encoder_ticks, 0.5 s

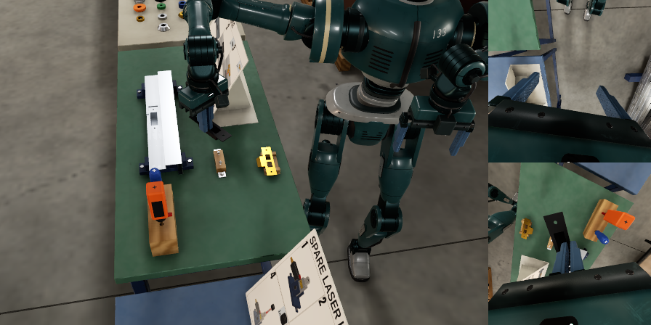R joints 8 102 3 100 -76 98 -39, 357 -496 337, 0 0 -100, 76 -65 0, 5. L joints 114 11 -91 81 113 -97 72, 442 -9 394, 0 0 -100, 0 100 0, 110. Torso joints 476. Base. Camera 1143 -354 1070, -68 -4 -74, -8 100 2
2136,3210,2077,3189,1182,3159,1609,5,3349,2171,1012,2972,3337,945,2864,110,476,0,0,2048

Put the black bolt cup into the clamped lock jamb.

2398,3337,1662,3228,1243,3005,1533,0,3349,2170,1012,2971,3337,945,2864,110,476,0,0,2048
